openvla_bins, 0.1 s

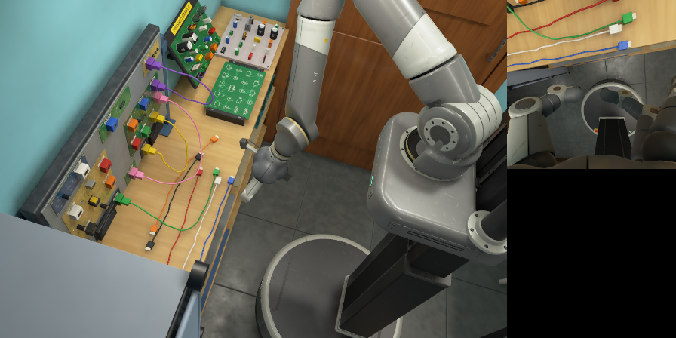R -8 58 1217, -41 55 73, 44 -58 68, 25, tips 0 -26 158, 30 125 157, 0 23 160, -30 125 157. Base. Camera 1946, 11 -55 -83

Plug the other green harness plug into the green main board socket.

136 124 139 121 151 140 42 128 128 128 128 128 128 128 128 128 128 128 128 128 128 128
